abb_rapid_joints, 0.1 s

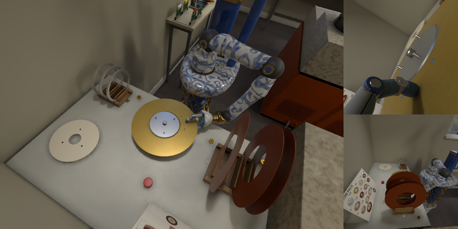R joints -73 78 -19 113 -61 73 -1, 416 64 88, 62 -78 7, 4 -6 -100, 65, tips 0 18 125, 40 33 146, -39 33 146. Torso joints 579. Base. Camera 887 161 810, -53 -20 -82, -46 88 8
MoveAbsJ [-72.9,77.5,-19.3,113.1,-61.2,72.7,-1.0], vmax, fine, tool0;
g_MoveTo 64.8;
Set_thumb [0.0,18.2,125.3];
Set_index [39.5,33.4,146.5];
Set_middle [-39.0,33.3,146.4];
Set_torso [579.4];
Set_base [0.0,0.0,0.0];

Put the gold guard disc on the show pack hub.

MoveAbsJ [-72.9,77.9,-19.1,112.6,-61.0,73.0,-1.2], vmax, fine, tool0;
g_MoveTo 60.5;
Set_thumb [0.0,27.2,112.1];
Set_index [38.8,20.7,146.6];
Set_middle [-38.6,22.1,146.7];
Set_base [0.1,-0.1,0.0];
